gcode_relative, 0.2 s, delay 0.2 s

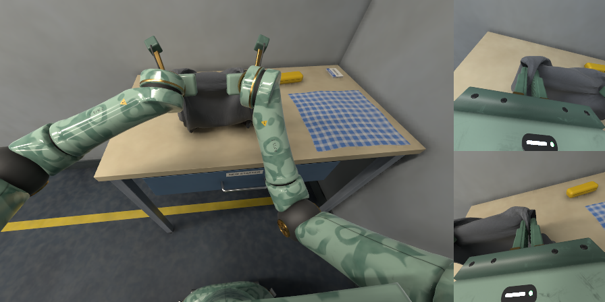R 670 -103 991, 91 0 -41, 0 -100 0, 7. L 671 84 996, 92 0 -40, 0 -100 0, 10. Base. Head -6 52. Camera 185 -7 1266, 62 -6 -79, -10 -100 0

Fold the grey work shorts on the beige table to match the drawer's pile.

T1 G91 G1 X-17.8 Y0.5 Z-6.5 A-0.3 B0.6 C0.3 S4.8
T2 G91 G1 X-17.3 Y-0.1 Z-6.9 A0.0 B0.5 C-0.3 S5.5
